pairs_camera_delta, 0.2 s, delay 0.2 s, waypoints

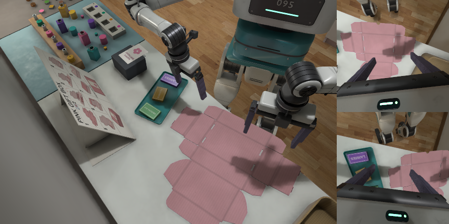R 86 -96 1007, 27 54 80, 64 52 -57, 128. L 303 71 777, 5 55 83, 92 30 -25, 128. Base. Camera 910, -5 -55 -84

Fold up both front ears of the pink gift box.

R: position x=+53 y=+18 z=-17 rotation rx=-2.7 ry=-9.4 rz=-4.5 | L: position x=+0 y=+0 z=+0 rotation rx=+0.0 ry=+0.0 rz=+0.0 | base forward=-1 left=+0 turn_left=+0.0
